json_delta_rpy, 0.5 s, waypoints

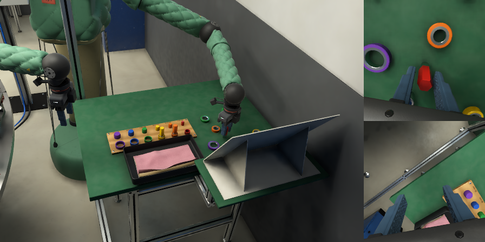R 776 136 1012, 0 0 -100, -99 12 0, 59. L 641 785 824, 0 0 -100, -69 72 0, 30. Base. Camera 1693 437 1771, -76 10 -64, 7 99 7

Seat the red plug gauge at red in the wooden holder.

{"right": {"position": {"x": -0.2, "y": -0.1, "z": 0.2}, "rotation": {"roll": -0.4, "pitch": 0.4, "yaw": -0.6}}, "left": {"position": {"x": -0.6, "y": -0.2, "z": -3.0}, "rotation": {"roll": 0.0, "pitch": -0.1, "yaw": -0.4}, "grip": 0.18}}
